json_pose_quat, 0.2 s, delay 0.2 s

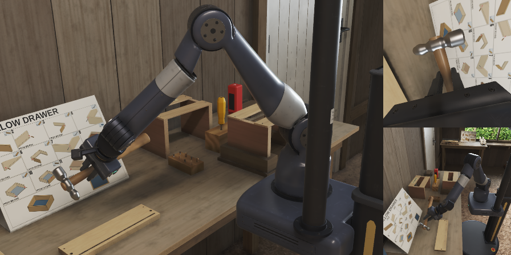R 526 364 136, 71 1 -70, 70 10 71, 22. Base. Camera -497 1013 714, 64 -68 -36, -73 -68 -3
{"arm": {"position": [0.526, 0.364, 0.136], "rotation": [0.281, 0.617, 0.686, 0.263], "gripper": 0.022}, "base": [0.000, 0.000, 0.000]}

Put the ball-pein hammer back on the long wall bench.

{"arm": {"position": [0.535, 0.384, 0.070], "rotation": [0.254, 0.629, 0.688, 0.258], "gripper": 0.000}}
